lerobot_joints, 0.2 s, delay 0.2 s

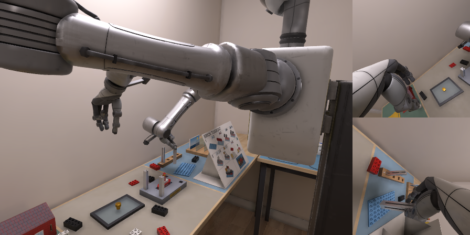R joints 81 31 -112 86 72 -103 107, 620 -264 969, -50 -50 -71, 70 -72 1, 13, tips 16 37 135, 26 67 137, 8 66 138, -11 41 63. L joints 75 81 -63 123 -111 69 -121, 543 241 1198, 0 0 -100, -100 10 0, 47, tips 13 -19 134, 26 -82 136, 7 -83 136, -11 -43 71. Torso joints 869. Base. Camera -23 701 1387, 54 -82 -21, -83 -55 2
{"right_j1.pos": 81.3, "right_j2.pos": 31.2, "right_j3.pos": -111.5, "right_j4.pos": 86.2, "right_j5.pos": 71.7, "right_j6.pos": -103.3, "right_j7.pos": 107.3, "right_grip.pos": 13, "right_thumb_x.pos": 16.3, "right_thumb_y.pos": 37.3, "right_thumb_z.pos": 134.9, "right_index_x.pos": 26.2, "right_index_y.pos": 67.3, "right_index_z.pos": 137.1, "right_middle_x.pos": 7.7, "right_middle_y.pos": 65.8, "right_middle_z.pos": 137.8, "right_ring_x.pos": -10.9, "right_ring_y.pos": 40.7, "right_ring_z.pos": 63.0, "left_j1.pos": 74.6, "left_j2.pos": 81.1, "left_j3.pos": -63.3, "left_j4.pos": 122.9, "left_j5.pos": -110.7, "left_j6.pos": 68.5, "left_j7.pos": -120.9, "left_grip.pos": 46, "left_thumb_x.pos": 13.4, "left_thumb_y.pos": -19.4, "left_thumb_z.pos": 134.4, "left_index_x.pos": 25.7, "left_index_y.pos": -82.4, "left_index_z.pos": 135.7, "left_middle_x.pos": 6.9, "left_middle_y.pos": -83.2, "left_middle_z.pos": 135.5, "left_ring_x.pos": -10.9, "left_ring_y.pos": -43.2, "left_ring_z.pos": 70.9, "t1.pos": 869.3, "forward.pos": 0.0, "left.pos": 0.0, "turn_left.pos": 0.0}

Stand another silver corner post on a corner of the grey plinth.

{"right_j1.pos": 86.8, "right_j2.pos": 24.7, "right_j3.pos": -116.0, "right_j4.pos": 83.8, "right_j5.pos": 95.1, "right_j6.pos": -103.5, "right_j7.pos": 122.6, "right_grip.pos": 0, "right_thumb_x.pos": 19.2, "right_thumb_y.pos": 52.1, "right_thumb_z.pos": 130.2, "right_index_x.pos": 25.2, "right_index_y.pos": 63.6, "right_index_z.pos": 135.3, "right_middle_x.pos": 6.8, "right_middle_y.pos": 56.4, "right_middle_z.pos": 133.6, "right_ring_x.pos": -10.9, "right_ring_y.pos": 41.0, "right_ring_z.pos": 63.8, "left_j1.pos": 74.6, "left_j2.pos": 81.1, "left_j3.pos": -63.3, "left_j4.pos": 122.9, "left_j5.pos": -110.7, "left_j6.pos": 68.5, "left_j7.pos": -120.8, "left_grip.pos": 46, "left_thumb_x.pos": 13.3, "left_thumb_y.pos": -19.5, "left_thumb_z.pos": 134.4, "left_index_x.pos": 25.7, "left_index_y.pos": -82.4, "left_index_z.pos": 135.7, "left_middle_x.pos": 6.9, "left_middle_y.pos": -83.8, "left_middle_z.pos": 135.6, "left_ring_x.pos": -10.8, "left_ring_y.pos": -43.2, "left_ring_z.pos": 71.0, "t1.pos": 868.9, "forward.pos": 0.1, "left.pos": 0.0, "turn_left.pos": 0.0}
